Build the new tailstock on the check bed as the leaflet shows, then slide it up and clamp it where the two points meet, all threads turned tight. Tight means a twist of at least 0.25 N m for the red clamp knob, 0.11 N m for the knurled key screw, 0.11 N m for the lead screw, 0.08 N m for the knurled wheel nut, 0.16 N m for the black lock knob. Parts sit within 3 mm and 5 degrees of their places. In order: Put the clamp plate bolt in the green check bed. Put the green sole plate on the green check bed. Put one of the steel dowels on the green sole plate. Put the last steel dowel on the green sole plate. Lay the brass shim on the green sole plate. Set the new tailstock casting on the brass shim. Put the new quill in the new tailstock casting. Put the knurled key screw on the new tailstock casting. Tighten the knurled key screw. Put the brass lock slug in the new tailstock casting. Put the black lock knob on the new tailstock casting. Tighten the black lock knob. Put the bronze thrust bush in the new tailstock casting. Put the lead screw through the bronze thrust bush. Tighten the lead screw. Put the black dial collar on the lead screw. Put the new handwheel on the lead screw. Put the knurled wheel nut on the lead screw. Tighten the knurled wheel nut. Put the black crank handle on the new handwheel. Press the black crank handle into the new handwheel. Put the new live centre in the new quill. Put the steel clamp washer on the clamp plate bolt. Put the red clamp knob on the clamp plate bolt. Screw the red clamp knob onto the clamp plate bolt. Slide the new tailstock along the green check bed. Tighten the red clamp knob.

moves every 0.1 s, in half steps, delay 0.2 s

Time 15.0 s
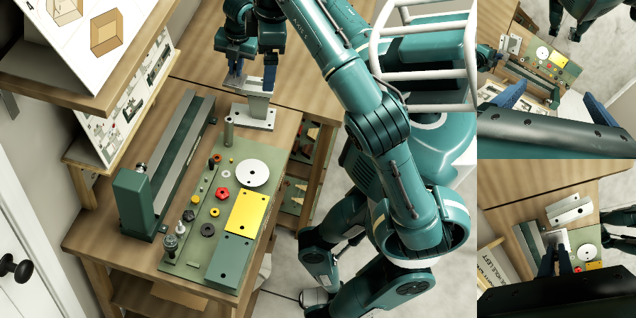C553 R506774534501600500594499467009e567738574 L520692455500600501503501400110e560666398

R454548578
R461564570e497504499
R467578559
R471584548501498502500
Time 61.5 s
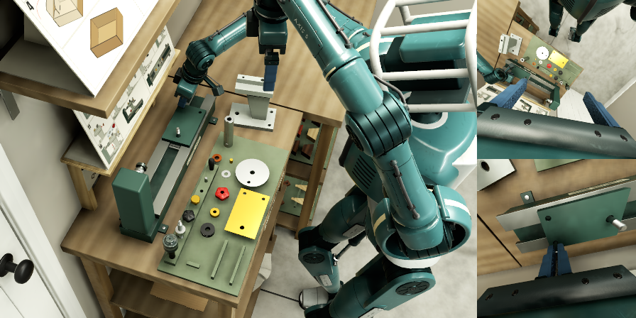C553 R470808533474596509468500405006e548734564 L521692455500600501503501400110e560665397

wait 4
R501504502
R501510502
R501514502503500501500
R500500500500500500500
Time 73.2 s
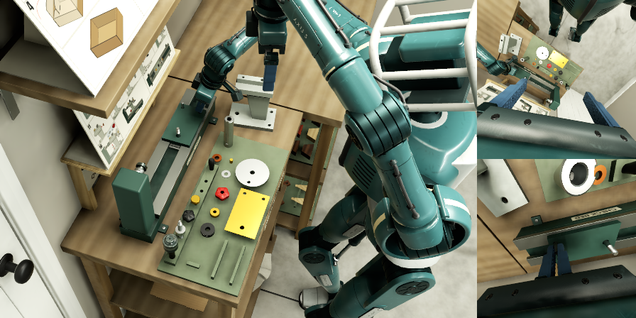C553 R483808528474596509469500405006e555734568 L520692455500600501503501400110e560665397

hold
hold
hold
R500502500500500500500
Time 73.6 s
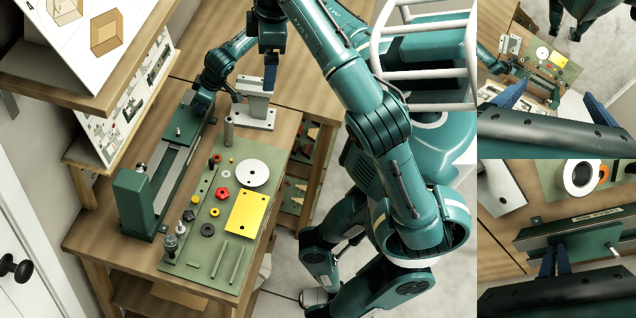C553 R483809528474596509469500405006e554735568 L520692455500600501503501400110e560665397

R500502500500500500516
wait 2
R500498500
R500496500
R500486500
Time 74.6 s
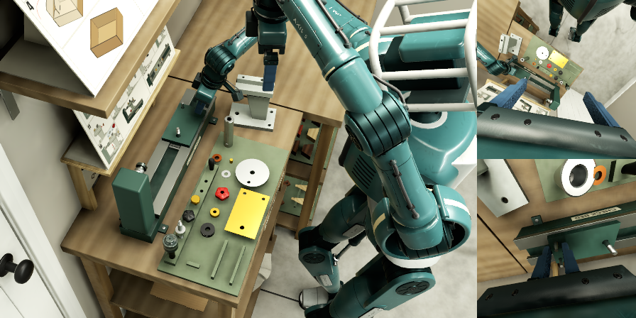C553 R483806528474596509469500405025e555734569 L520692455500600501503501400110e560665397

R541498405511442484540e456486471
R544512397511438484540e449494464
R546520398509442485533e443502455
R545524399507444486500e443504451 Le500498500
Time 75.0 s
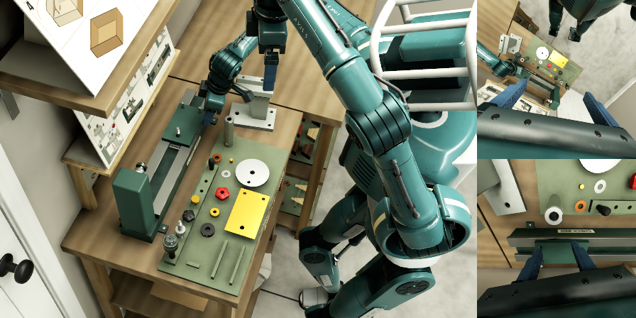C553 R490801513478597507497506400061e550731565 L520692455500600500503500400110e560665397

R545528399505446487500e443508447
R544530402504448489500e443514440
R544528402502448490500e446512432
R545528399501448488500
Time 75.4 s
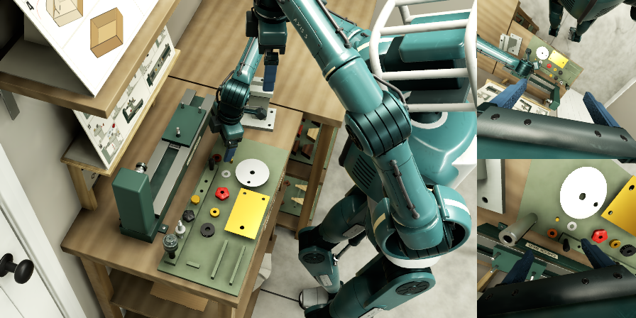C553 R500806490486599505541510409094e537732554 L520692455500600501503501400110e560666397

R543530400501446488500
R544530402500444489500
R545528405500444489500
R536522423499452492500e474514426
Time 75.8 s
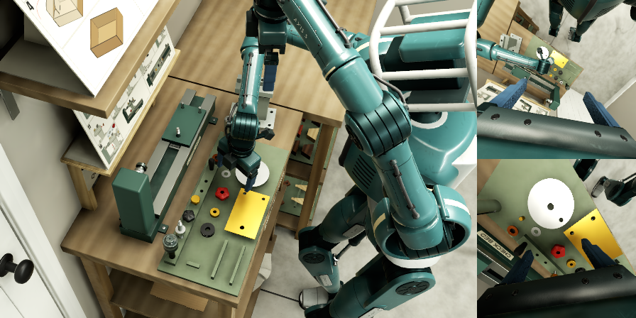C553 R510812468493600502574507433094e525736538 L520692455500600500503500400110e560665397

R526516445498464495500
R514508472498480496500
hold
hold
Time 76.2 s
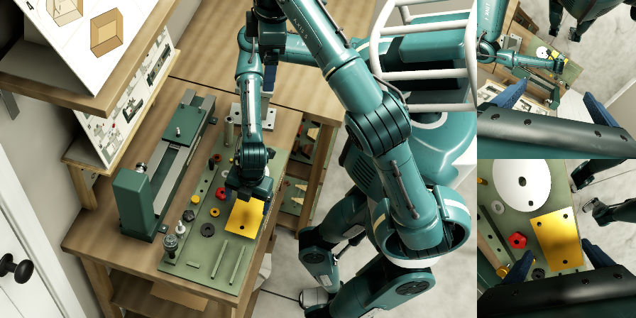C553 R518817451499600500594501465094e519739522 L520692455500600501503501400110e560665397

hold
hold
hold
hold
R498502501
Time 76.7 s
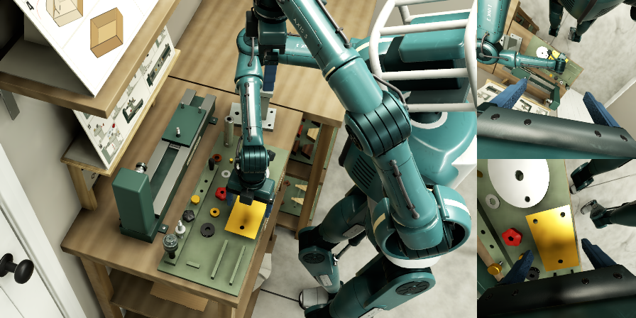C553 R518818450500600500594500467094e519740522 L520692455500600501503501400110e560665397

hold
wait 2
R500508500
R500516500
R500518500
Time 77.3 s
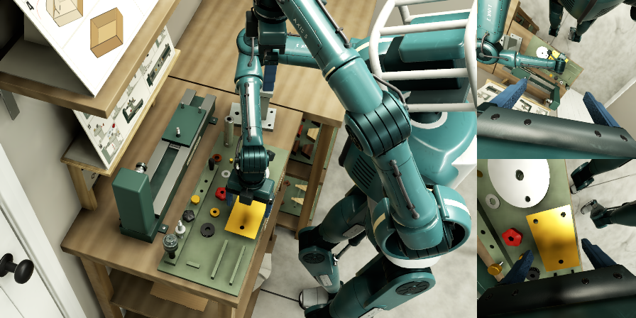C553 R518818450500600500594500467094e519740522 L520692455500600501503501400110e560665397

R500518500500498500500
R500518500
R500516500
R500510500
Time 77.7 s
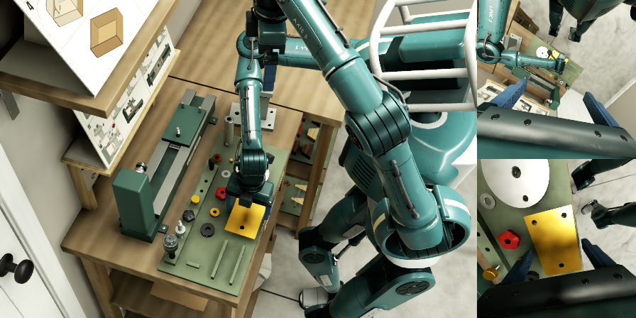C553 R518822450500600500595500467094e519742521 L520692455500600501503501400110e560665397

hold
hold
R500500500500500500460
R498500501500500500460
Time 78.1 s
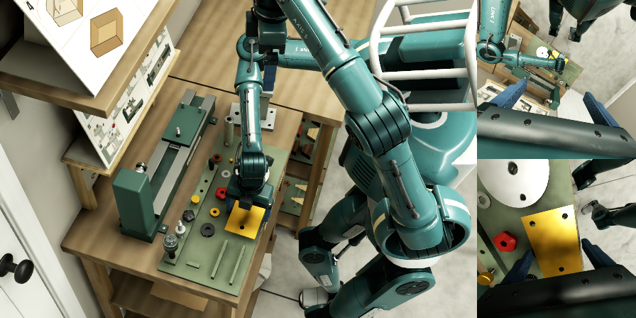C553 R518824450500600500595500468094e520743521 L520692455500600501503501400110e560665397

R498500501500500500460
R500500500500500500490
R500500500500500500490
R500500500500500500490
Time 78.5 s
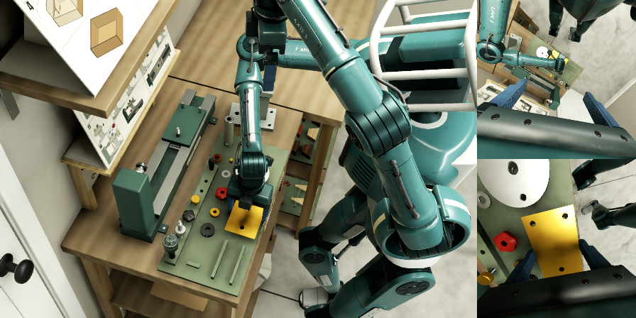C553 R518824450500600500595500468083e520743521 L520692455500600501503501400110e560665397

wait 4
R500488500
R500476500
R500464500
R497454503
R478448525501500502500
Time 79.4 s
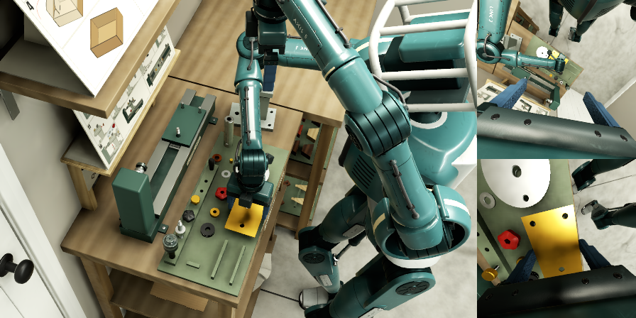C553 R518821450500600500595500468083e519742521 L520692455500600501503501400110e560665397

R458446547502500504500
R445456562e516464554
R437466570502500504500e523470556
R435474575e525482555
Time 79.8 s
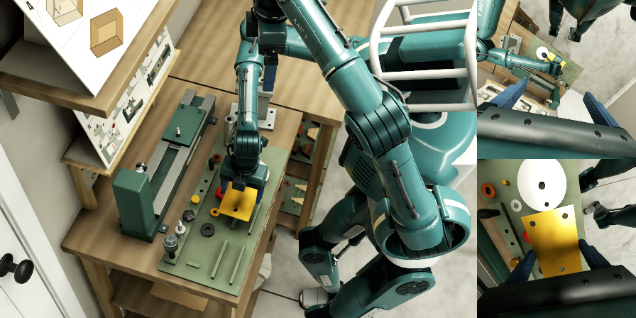C553 R512809457498600501595502468083e521736528 L520692455500600501503501400110e560665397

R436476577502500504500e527484549 Le500500500
R436480577502500504500e528484547
R437482579502500504500 Le499506503
R439480580502500504500
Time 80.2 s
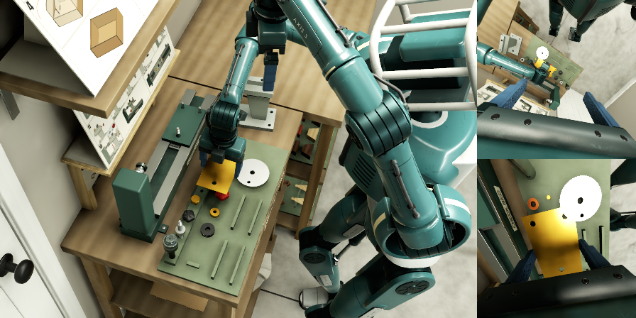C553 R497804474496600502595504468083e526730540 L520692455500600501503501400110e560665397

R443484583502500504500
R446488585502498504500
R450492588502498504500
R456500592502500504500
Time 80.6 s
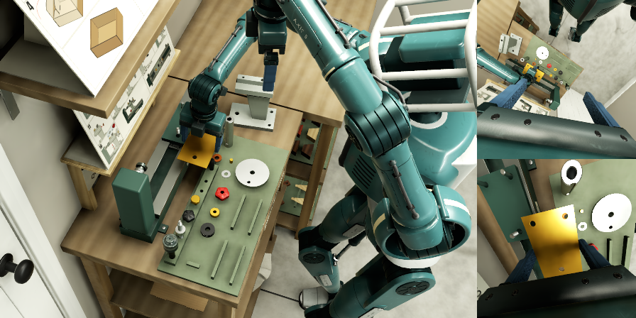C553 R484800492494600502595506469083e532729548 L520692455500600501503501400110e560665397

R461504590
R471506572
R482508552
R490506526
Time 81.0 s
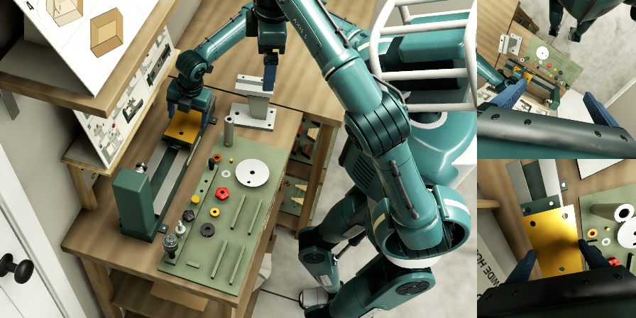C553 R475801512493600503595508469083e537730555 L520692455500600501503501400110e560665397

R497500508
R500498500501500502500
hold
hold
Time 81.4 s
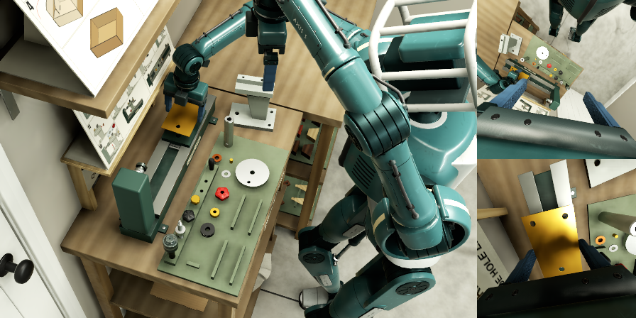C553 R473802517492600503595508469083e539731556 L520692455500600501503501400110e560665397

hold
hold
R501498497
Re499490498
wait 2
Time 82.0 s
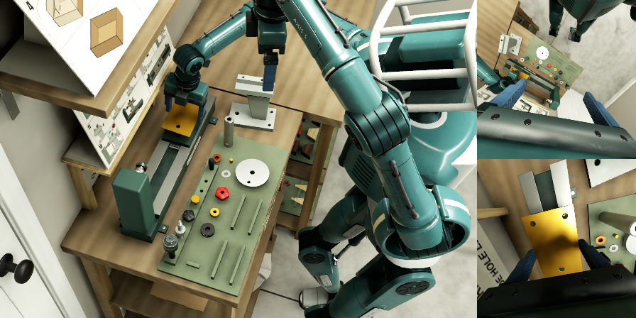C553 R473802517492600503595509469083e539731556 L520692455500600501503501400110e560665397

hold
R500502500
R499506498
R499508498499500498500
R499510498
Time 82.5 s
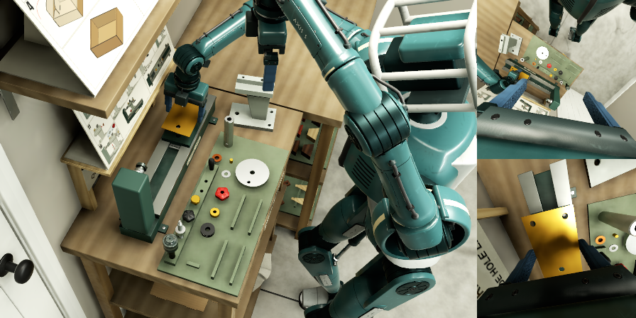C553 R473802517492600503595509469083e539730556 L520692455500600501503501400110e560666397

R499510498499500498500
R499510498
R499514498501500497500
R500498500500500500500
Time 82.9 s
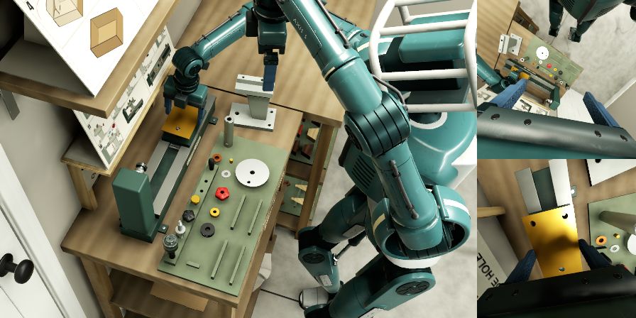C553 R473804516493600502595507469083e538731555 L520692455500600501503501400110e560666397

hold
hold
R500498500502500499500
hold
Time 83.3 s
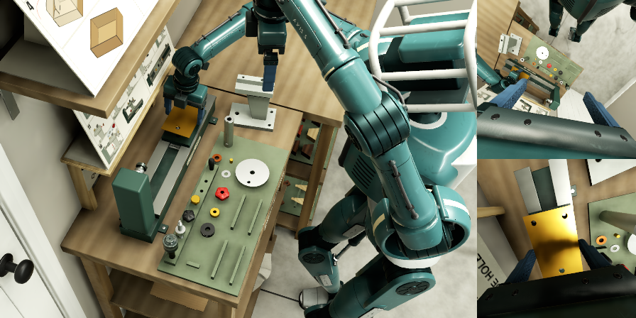C553 R472804516493600502595507469083e538731555 L520692455500600501503501400110e560666397

R500498500
R500500500
R500504500499500498500
R500508500
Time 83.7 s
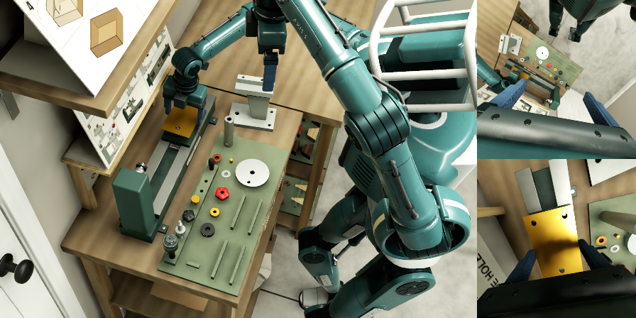C553 R473804516493600503595507469083e538731555 L520692455500600501503501400110e560666397

R499510498499498498500
R500500500500500500500
hold
hold
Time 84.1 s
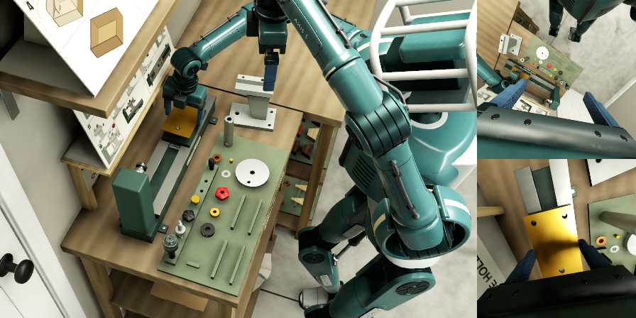C553 R473805516494600502595506469083e537732555 L521692455500600501503501400110e560666397

hold
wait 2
R500498500
R499492498502498504500
R498484496502498505500
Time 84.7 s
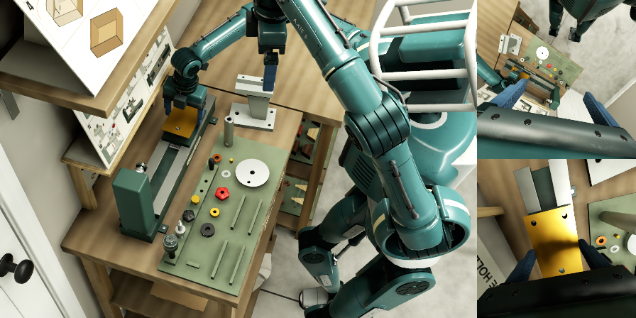C553 R473805516494600502595506469083e538732555 L520692455500600501503501400110e560666397

hold
R498494501501500502500
hold
hold
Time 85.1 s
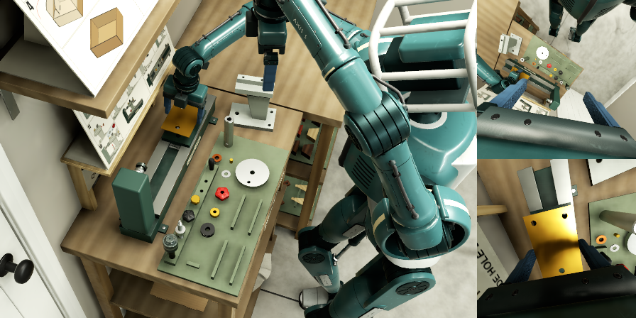C553 R472803516492600503595509470083e538731555 L520692455500600501503501400110e560666397

R501500497
R501502497505500498500
R498506496513500494500
R498506496513500494500
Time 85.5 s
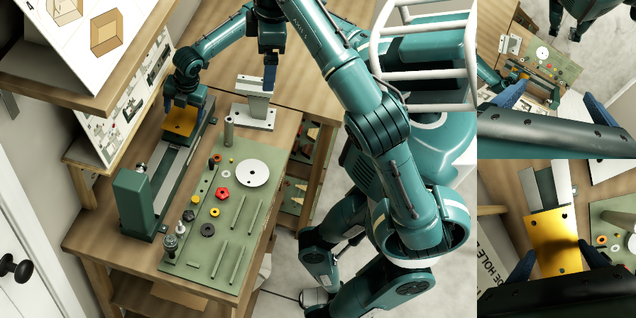C553 R472803516491600504595509470083e538731555 L520692455500600501503501400110e560666397

R499508498507500497500
R500510500501500497500
R500514500500500496500
R501498502503500501500
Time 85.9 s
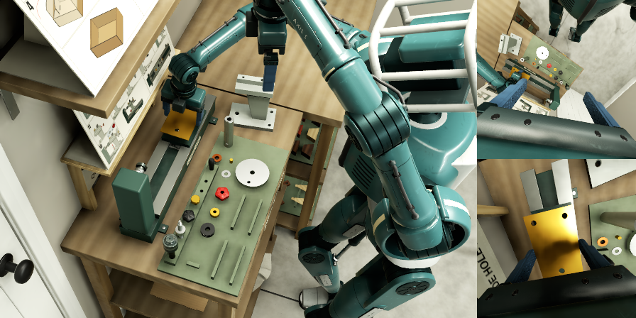C553 R472804515495599511595508471083e535731552 L520692455500600501503501400110e560666397

R501494502
hold
hold
hold
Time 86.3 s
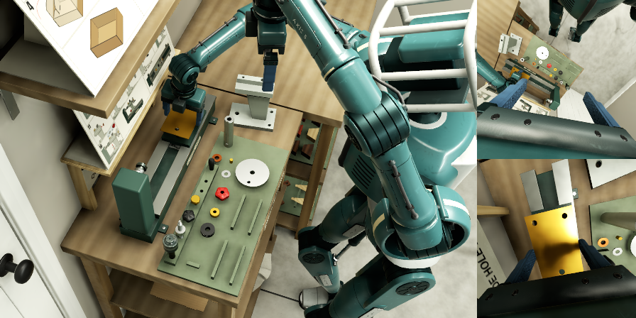C553 R472804515494599511595509471083e535731552 L520692455500600501503501400110e560666397

hold
R500502500
R502506499499500498500
R500508500498500496500
R500512500498500496500
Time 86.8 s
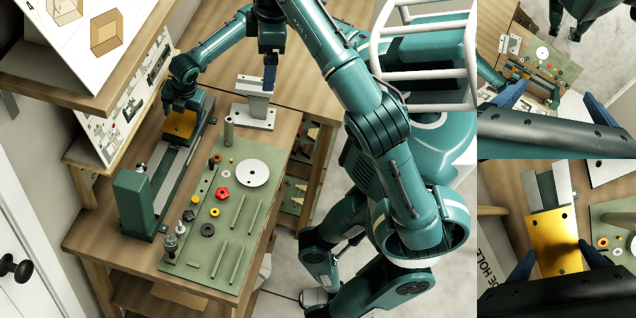C553 R472804515495599511595509471083e535731552 L520692455500600501503501400110e560666397

R500500500501500502500
hold
hold
hold
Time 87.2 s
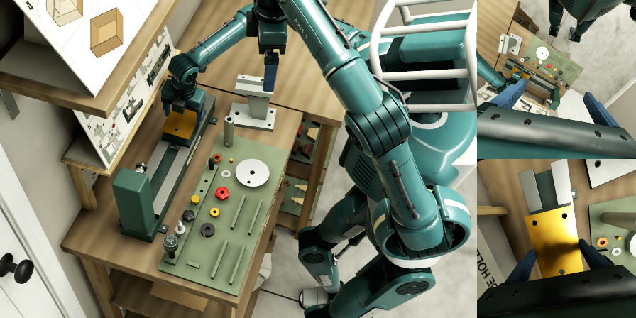C553 R472804515495599511595508471083e535732551 L520692455500600501503501400110e560666397

hold
hold
R500492500
R500486500501500502500
hold
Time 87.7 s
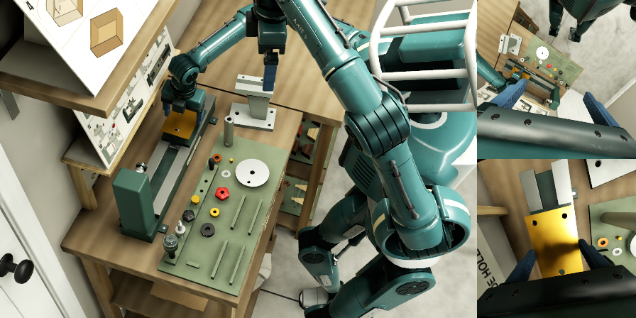C553 R472804515495599511595508471083e535731552 L520692455500600501503501400110e560666397

hold
hold
R500500500502500499500
R501502502510502498500
R502506504515502495500
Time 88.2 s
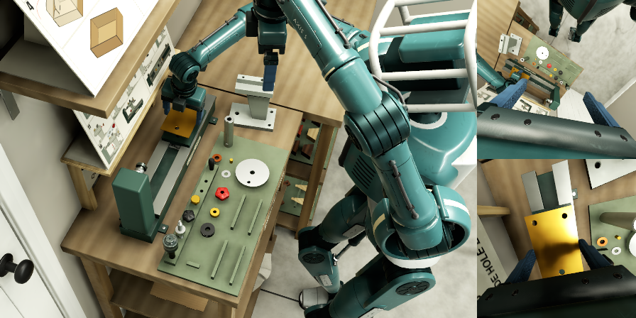C553 R472803515494599511595509471083e535731552 L520692455500600501503501400110e560666397

R501508502511500495500
R500510500503500497500
R500500500500500500500
R500498500501500502500
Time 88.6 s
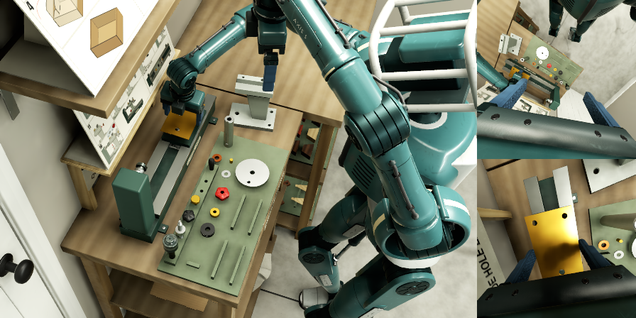C553 R472804516497598519595509471083e533731549 L520692455500600501503501400110e560666397

hold
hold
hold
R500498500
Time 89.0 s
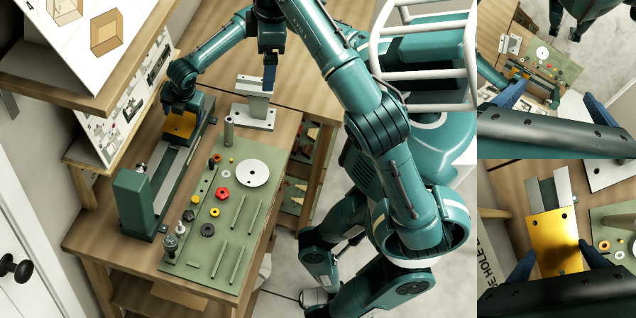C553 R472804516496598519595509471083e533731549 L520692455500600501503501400110e560666397

hold
R500504500501500497500
R500508500500500496500
R500498500500500500500
R500498500
hold
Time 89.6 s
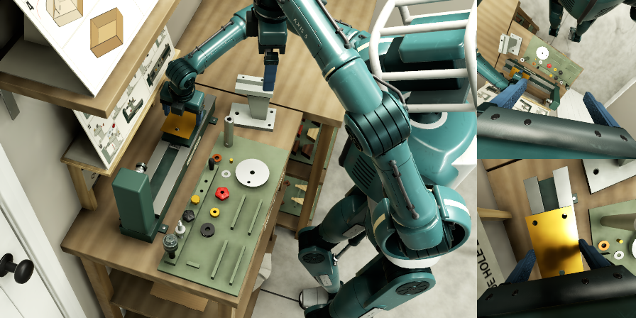C553 R472804516498598519595508470083e532731549 L520692455500600501503501400110e560666397

hold
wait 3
R500502500
R502506499499500498500
R502512499498500496500
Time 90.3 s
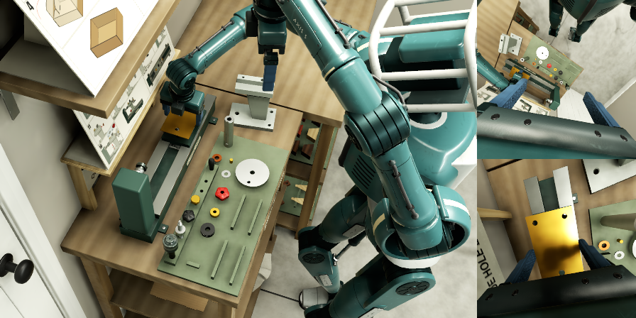C553 R472804516497598519595508470083e532731549 L520692455500600501503501400110e560666397

R502516499499500494500
R500500500500500500500
R500500500502500504500
hold
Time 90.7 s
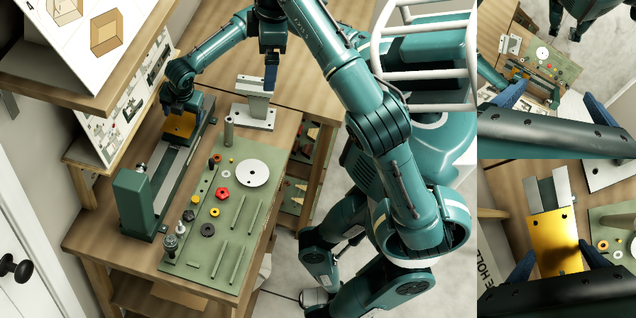C553 R472804516499598518595506470083e532732548 L521692455500600501503501400110e560666397

hold
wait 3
R500504500
R501508502499500498500
R501514502500500496500
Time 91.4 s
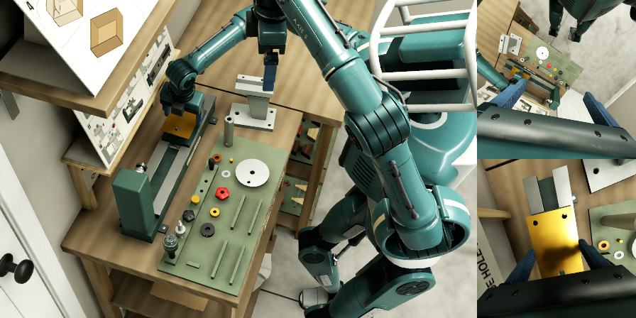C553 R472804516498598519595508470083e532731549 L520692455500600501503501400110e560666397

R503518501499500494500
R500500500501500502500
hold
hold
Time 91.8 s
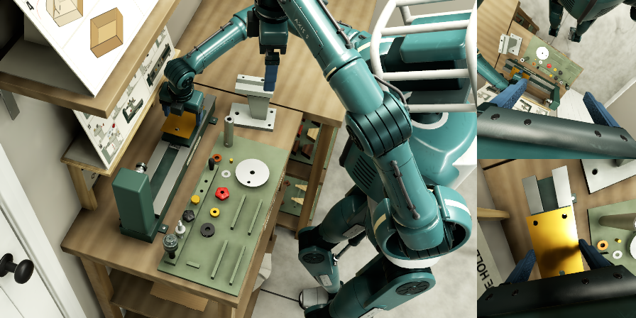C553 R472804516500598518595506470083e532732548 L521692455500600501503501400110e560666397

hold
hold
hold
R500502500
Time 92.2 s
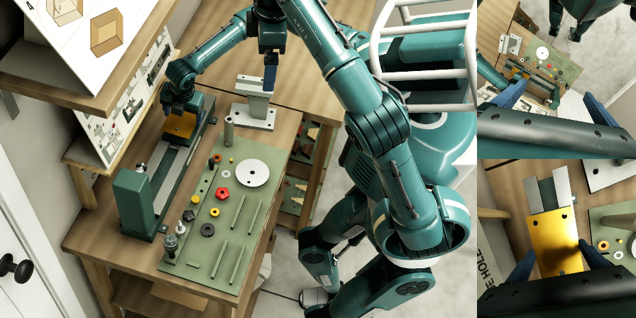C553 R472804516498598519595507471083e532732549 L520692455500600501503501400110e560666397

R501506502
R501512502499500498500
R501516502498500496500
R500500500501500502500
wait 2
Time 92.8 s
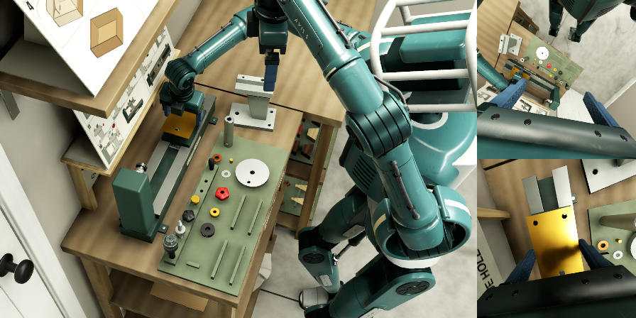C553 R472804516499598518595506471083e532732548 L521692455500600501503501400110e560666397

hold
hold
hold
R500492500501500502500
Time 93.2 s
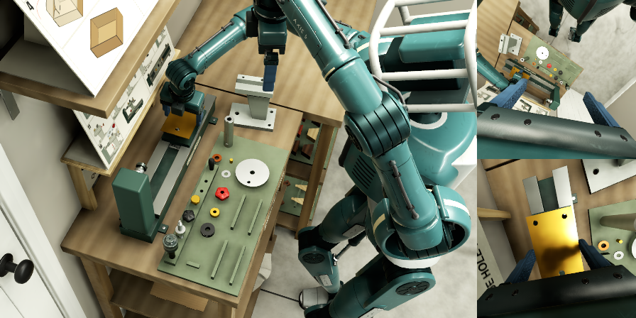C553 R472804516498598519595508471083e532732549 L520692455500600501503501400110e560666397

R499486498500500504500
hold
hold
hold
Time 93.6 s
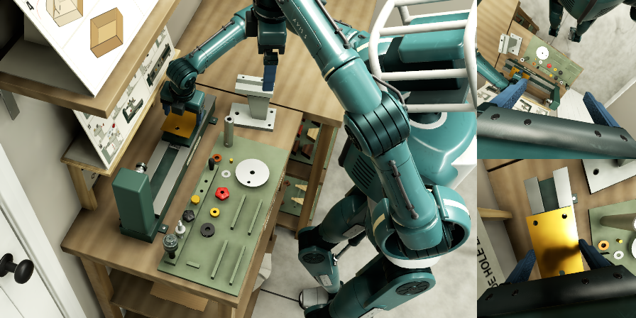C553 R472803516497598519595509471083e533731549 L520692455500600501503501400110e560666397

R499498498502500499500
R499500498508502499500
R498504496515502495500
R498506496513502494500
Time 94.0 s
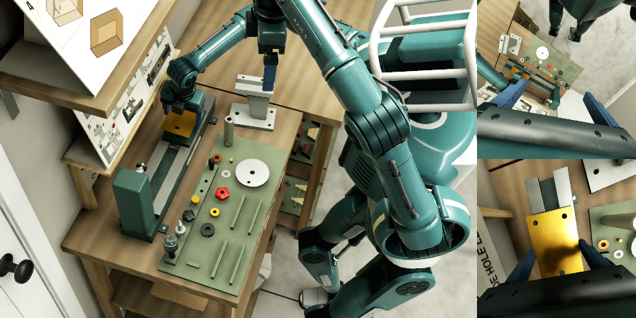C553 R472803516496598519595509471083e533731549 L520692455500600501503500400110e560666397

R499508498505500496500
R500498500500500500500
R501498502501500502500
hold
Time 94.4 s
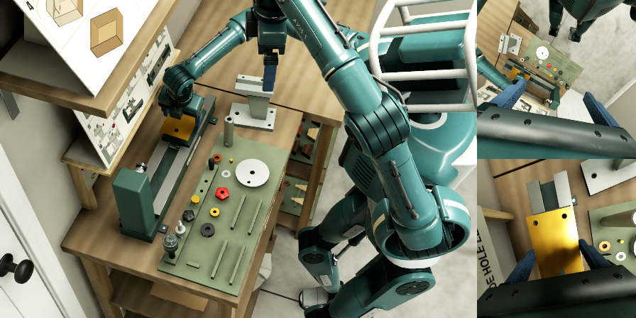C553 R472804515500596527595508470083e530731545 L520692455500600501503501400110e560666397

hold
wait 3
R499502498
R500506500501500497500
R500512500500500496500
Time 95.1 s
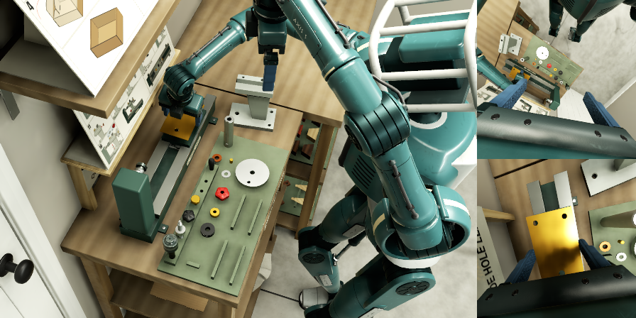C553 R472803515499596527595509470083e530731545 L520692455500600501503501400110e560666397

R500500500500500500500
hold
hold
hold
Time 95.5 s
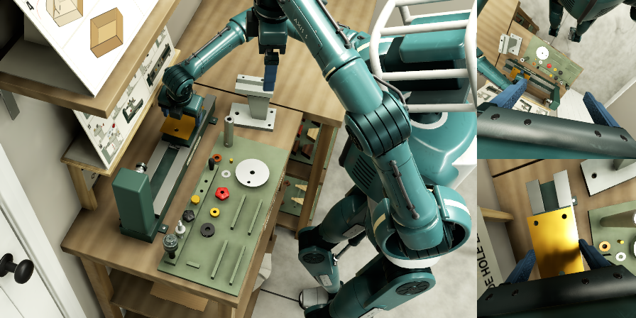C553 R472804515500596526595508470084e530732545 L520692455500600501503501400110e560666397

hold
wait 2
R500502500
R500508500501500497500
R500510500500500496500
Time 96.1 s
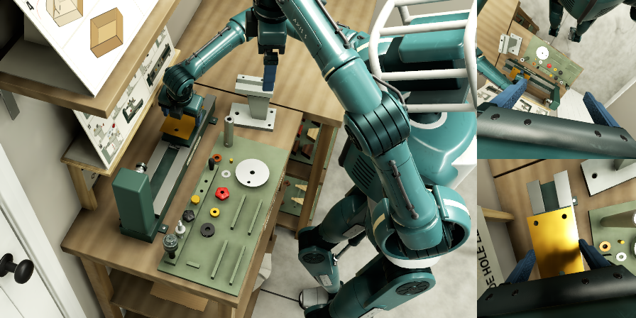C553 R472804515499596527595509470083e530732545 L520692455500600501503501400110e560666397

R500498500501500502500
hold
hold
hold
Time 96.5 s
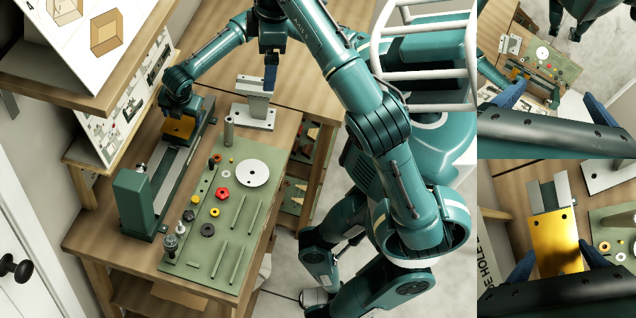C553 R472804515500596527595508470083e530732545 L520692455500600501503501400110e560666397

hold
hold
R500502500499500498500
R502506499498500496500
R502510499498500496500
